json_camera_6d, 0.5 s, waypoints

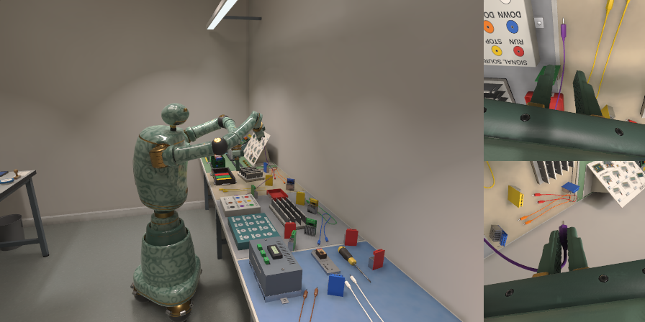R 109 -147 1797, 15 44 88, -37 -80 47, 10. L -24 49 1789, 9 98 16, 3 -17 99, 26. Base. Camera 730, -1 -96 -28
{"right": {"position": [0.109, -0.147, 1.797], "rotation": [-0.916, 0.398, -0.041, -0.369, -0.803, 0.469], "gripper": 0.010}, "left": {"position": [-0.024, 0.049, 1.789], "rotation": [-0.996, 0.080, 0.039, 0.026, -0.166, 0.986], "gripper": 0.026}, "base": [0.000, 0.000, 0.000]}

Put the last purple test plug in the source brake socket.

{"right": {"position": [0.108, -0.147, 1.797], "rotation": [-0.916, 0.399, -0.039, -0.370, -0.803, 0.468], "gripper": 0.000}, "left": {"position": [-0.050, 0.187, 1.797], "rotation": [-0.975, 0.074, -0.212, -0.224, -0.277, 0.934], "gripper": 0.026}, "base": [0.000, 0.000, 0.000]}
